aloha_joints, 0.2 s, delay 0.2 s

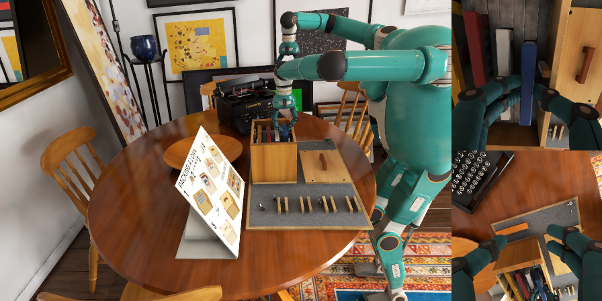R joints 89 77 -61 105 102 -99 -115, 439 -290 338, -1 -1 -100, -96 27 0, 50, tips 0 -34 145, 12 33 147, -12 33 147. L joints 102 30 -89 81 -82 77 -111, 481 1 190, 0 2 -100, -100 2 0, 10, tips 0 14 144, 12 -13 146, -12 -13 146. Torso joints 480. Base. Camera 567 1274 736, 12 -89 -44, -99 -8 -9
[1.773, 0.527, -1.554, 1.408, -1.429, 1.349, -1.941, 0.08, 0.000, 0.014, 0.144, 0.012, -0.013, 0.146, -0.012, -0.013, 0.146, 1.549, 1.352, -1.061, 1.824, 1.785, -1.734, -2.014, 0.40, 0.000, -0.034, 0.145, 0.012, 0.033, 0.147, -0.012, 0.033, 0.147, 0.480, 0.000, 0.000, 0.000]

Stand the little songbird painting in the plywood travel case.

[1.764, 0.516, -1.557, 1.391, -1.428, 1.349, -1.951, 0.00, 0.000, -0.003, 0.136, 0.012, 0.001, 0.140, -0.012, 0.001, 0.140, 1.548, 1.344, -1.066, 1.819, 1.780, -1.730, -1.966, 0.39, 0.000, -0.035, 0.146, 0.012, 0.033, 0.147, -0.012, 0.033, 0.147, 0.480, 0.000, 0.000, 0.000]
